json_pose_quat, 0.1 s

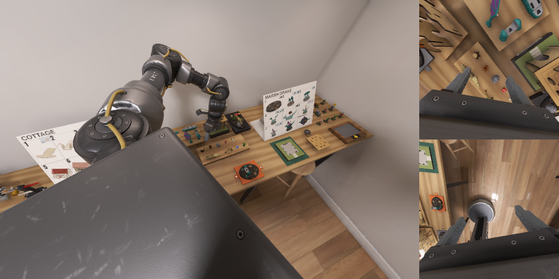R 513 -280 449, 0 0 -100, 0 -100 0, 110. L 429 452 132, -15 4 -99, 93 35 -12, 78. Base. Head 50 53. Camera 98 58 760, 39 47 -80, 77 -64 0
{"right": {"position": [0.513, -0.280, 0.449], "rotation": [0.000, -1.000, 0.000, 0.000], "gripper": 0.110}, "left": {"position": [0.429, 0.452, 0.132], "rotation": [0.073, -0.569, -0.819, 0.024], "gripper": 0.078}, "base": [0.000, 0.000, 0.000], "head": [0.880, 0.919]}

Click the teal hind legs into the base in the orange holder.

{"left": {"position": [0.422, 0.496, 0.128], "rotation": [0.042, -0.406, -0.913, 0.007]}}
